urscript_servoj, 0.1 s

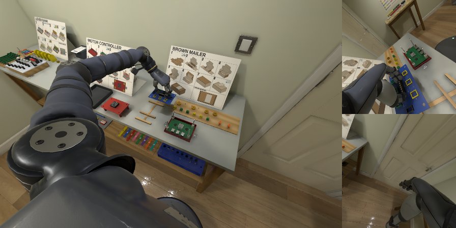R joints -8 65 54 127 79 -105 16, 357 -452 331, 0 0 -100, 100 0 0, 96, tips 15 -12 123, 21 106 124, 4 106 125, -13 107 122, -28 104 102. L joints 69 68 -77 70 122 -74 -84, 518 434 125, 0 1 -100, -22 97 1, 34, tips 15 -22 124, 24 -72 125, 6 -71 125, -10 -41 57, -22 -41 52. Torso joints 735. Base. Head 38 50. Camera 110 48 622, 50 40 -77, 62 -78 0
servoj([-0.1425, 1.1277, 0.9391, 2.2127, 1.3794, -1.8319, 0.2770]) # right
rq_move(0) # right
set_thumb([0.015, -0.012, 0.123]) # right
set_index([0.021, 0.106, 0.124]) # right
set_middle([0.004, 0.106, 0.125]) # right
set_ring([-0.013, 0.107, 0.122]) # right
set_little([-0.028, 0.104, 0.102]) # right
servoj([1.2105, 1.1925, -1.3514, 1.2210, 2.1310, -1.2961, -1.4682]) # left
rq_move(163) # left
set_thumb([0.015, -0.022, 0.124]) # left
set_index([0.024, -0.072, 0.125]) # left
set_middle([0.006, -0.071, 0.125]) # left
set_ring([-0.010, -0.041, 0.057]) # left
set_little([-0.022, -0.041, 0.052]) # left
set_torso([0.735])
set_base([0.000, 0.000, 0.0000])
set_head([0.6698, 0.8801])

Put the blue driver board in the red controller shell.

servoj([1.1835, 1.2452, -1.3436, 1.4655, 2.0921, -1.1856, -1.3058]) # left
rq_move(203) # left
set_thumb([0.016, -0.034, 0.121]) # left
set_index([0.023, -0.066, 0.124]) # left
set_middle([0.006, -0.065, 0.123]) # left
set_ring([-0.011, -0.042, 0.056]) # left
set_little([-0.022, -0.042, 0.051]) # left
set_base([0.000, 0.000, 0.0004])
set_head([0.6670, 0.8802])
